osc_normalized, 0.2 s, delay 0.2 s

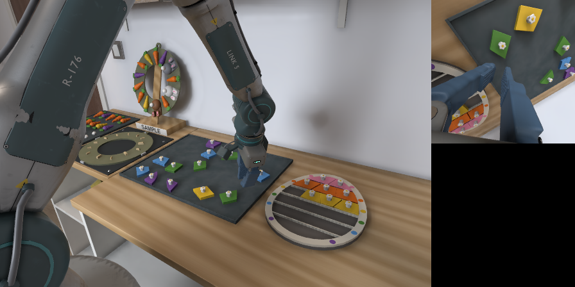R 437 361 69, 1 34 -94, 0 94 34, 16. Base. Camera 226 -283 496, 19 88 -43, 97 -24 -7

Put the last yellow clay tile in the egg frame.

[-0.223, 0.091, -0.055, 0.000, 0.012, 0.119, 0.64, 0.000, 0.000, 0.000]
